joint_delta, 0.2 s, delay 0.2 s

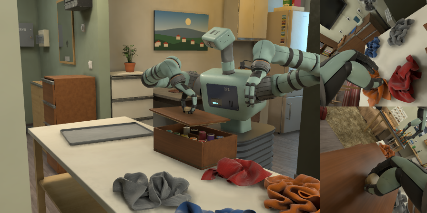R joints 105 31 -59 80 127 -84 3, 512 97 193, 4 -2 -100, -4 100 -2, 18, tips 12 23 104, 18 53 105, 3 54 105. L joints 111 102 -75 110 113 -93 79, 520 387 261, 0 0 -100, -96 -28 0, 21, tips 12 -23 104, 18 -56 105, 3 -56 105. Torso joints 163. Base. Camera 1515 948 442, -69 -70 -17, -71 70 0

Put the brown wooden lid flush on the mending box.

R457469499516486507440485t502517495i500489497m500495498 L500500500501500500501501t500500500 B500500500
